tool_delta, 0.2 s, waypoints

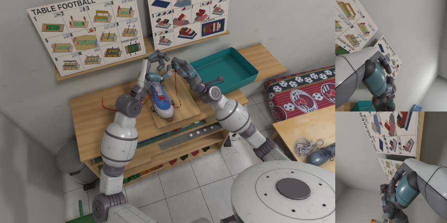R 26 661 670, -66 -67 -33, -45 0 89, 0, tips 24 49 133, 28 64 135, 9 56 79. L 13 629 652, 93 -2 37, 34 43 -84, 3, tips 24 -42 133, 27 -75 135, 8 -54 93. Base. Camera 1826, 0 84 54, 100 0 0

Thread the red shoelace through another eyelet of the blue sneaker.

R501500500t501509495i502490494m500500500 L499506510501500528501t500500500i500500500m500499499 B501500500
